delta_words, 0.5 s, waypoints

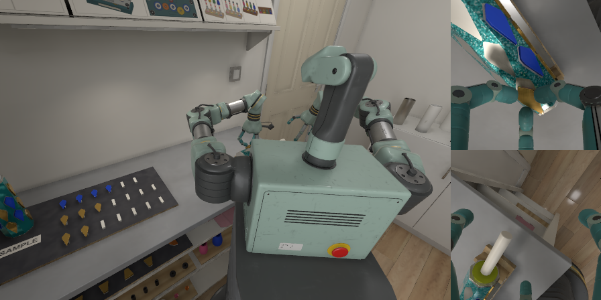R 443 523 1046, -23 93 30, 56 38 -73, 139, tips 0 -77 147, 67 39 146, -67 38 146. L 149 537 886, -1 100 -1, 49 0 -87, 21, tips 0 19 133, 17 -9 132, -16 -9 133. Base. Camera 659, 3 54 84, 100 -5 0

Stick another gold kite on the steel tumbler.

R right 0 tipaway 0 open 1t500500500i500500500m500500500 L right 2 down 2 away 2 tipaway 0 close 15t500494496i498504498m501503499 B501500500
